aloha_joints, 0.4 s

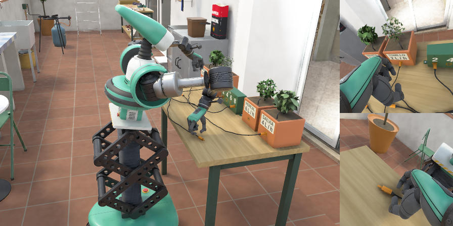R joints 119 32 -127 119 -61 88 58, 306 -168 17, 6 -20 -98, -95 -33 1, 12, tips 18 28 107, 17 67 108, 6 43 74, -10 40 66, -21 39 59. L joints 99 87 -74 129 65 -83 81, 477 327 192, 11 -17 -98, -82 -57 1, 12, tips 18 -28 107, 17 -66 108, 7 -43 75, -10 -40 66, -21 -39 59. Torso joints 195. Base. Camera -187 -1432 758, 24 88 -42, 97 -25 1
[1.722, 1.517, -1.293, 2.257, 1.141, -1.444, 1.416, 0.12, 0.018, -0.028, 0.107, 0.017, -0.066, 0.108, 0.007, -0.043, 0.075, -0.010, -0.040, 0.066, -0.021, -0.039, 0.059, 2.068, 0.554, -2.215, 2.069, -1.070, 1.543, 1.021, 0.13, 0.018, 0.028, 0.107, 0.017, 0.067, 0.108, 0.006, 0.043, 0.074, -0.010, 0.040, 0.066, -0.021, 0.039, 0.059, 0.195, 0.000, 0.000, 0.000]

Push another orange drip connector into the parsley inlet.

[1.722, 1.517, -1.293, 2.257, 1.141, -1.443, 1.416, 0.13, 0.018, -0.027, 0.106, 0.017, -0.067, 0.108, 0.007, -0.043, 0.074, -0.010, -0.040, 0.066, -0.022, -0.039, 0.059, 2.055, 0.562, -2.230, 2.059, -1.088, 1.533, 1.013, 0.13, 0.017, 0.027, 0.107, 0.017, 0.066, 0.107, 0.006, 0.044, 0.073, -0.010, 0.040, 0.066, -0.021, 0.039, 0.059, 0.195, 0.000, 0.000, 0.000]
